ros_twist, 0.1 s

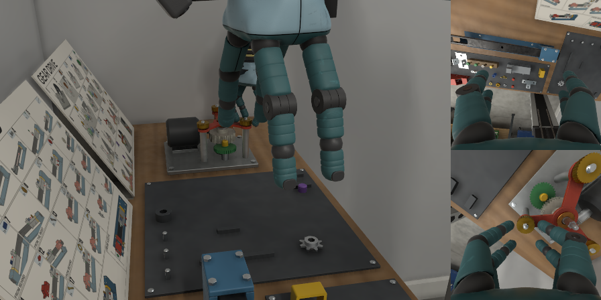R 278 -436 958, 0 0 -100, 61 -79 0, 35, tips 18 -26 131, 19 26 131, -19 25 131, -19 -25 131. L 489 163 1156, 0 0 -100, 0 -100 0, 112, tips 19 66 131, 19 -66 131, -19 -66 131, -19 66 131. Base. Camera 627 473 1286, -28 -88 -39, -95 31 -2

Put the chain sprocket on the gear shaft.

right_twist: {linear: {x: -0.001, y: 0.007, z: 0.112}, angular: {x: 0.00, y: 0.00, z: 0.00}}
right_gripper: {position: 0.040}
right_thumb: {thumb_x: 0.000, thumb_y: -0.040, thumb_z: -0.001}
right_index: {index_x: 0.000, index_y: 0.044, index_z: 0.001}
right_middle: {middle_x: 0.000, middle_y: 0.042, middle_z: 0.000}
right_ring: {ring_x: 0.000, ring_y: -0.042, ring_z: 0.000}
left_twist: {linear: {x: 0.000, y: 0.000, z: 0.000}, angular: {x: 0.00, y: 0.00, z: 0.00}}
left_gripper: {position: 0.112}
left_thumb: {thumb_x: 0.000, thumb_y: 0.000, thumb_z: 0.000}
left_index: {index_x: 0.000, index_y: 0.000, index_z: 0.000}
left_middle: {middle_x: 0.000, middle_y: 0.000, middle_z: 0.000}
left_ring: {ring_x: 0.000, ring_y: 0.000, ring_z: 0.000}
cmd_vel: {linear: {x: 0.000, y: 0.000}, angular: {z: 0.00}}
